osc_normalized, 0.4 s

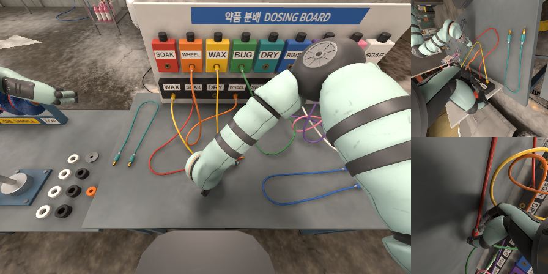R 409 -95 847, 13 -79 -59, 90 35 -27, 19, tips 12 17 105, 16 48 92, 3 49 105. L 473 348 1075, 81 1 -59, 19 94 27, 0, tips 15 -31 91, 15 -47 92, 5 -37 63. Base. Head 0 45. Camera 156 2 1327, 58 0 -81, 0 -100 0

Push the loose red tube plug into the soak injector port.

[0.000, 0.000, 0.000, 0.000, 0.000, 0.000, 1.00, 0.033, 0.204, -0.095, 0.000, 0.000, 0.000, 0.000, 0.000, 0.000, 0.000, 0.000, 0.000, 0.000, 0.000, 0.000, 1.00, 0.000, 0.000, 0.000, 0.000, 0.000, 0.000, 0.000, 0.000, 0.000, 0.000, 0.000, 0.000, 0.000, 0.000]
